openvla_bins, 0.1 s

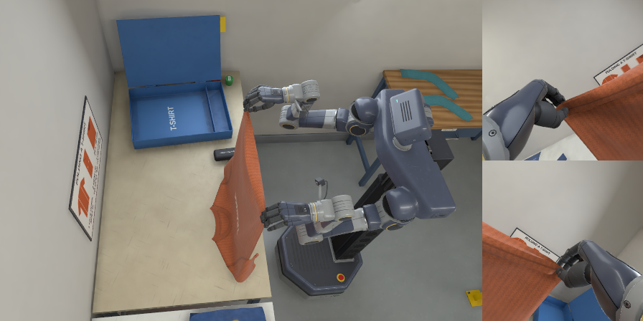R 32 -195 1435, -73 42 53, -67 -32 -67, 0, tips 17 45 122, 21 62 126, 3 60 126, -12 53 122, -28 55 109. L 83 184 1201, -73 42 53, 67 32 67, 0, tips 16 -45 121, 20 -61 125, 4 -59 125, -12 -55 122, -28 -57 110. Base. Camera 2462, 10 -53 -84

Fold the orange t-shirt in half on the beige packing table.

128 128 128 128 128 128 0 128 128 128 128 128 128 128 128 128 128 128 128 128 128 128 128 128 128 128 128 128 0 128 128 128 128 128 128 128 128 128 128 128 128 128 128 128 128 128 128
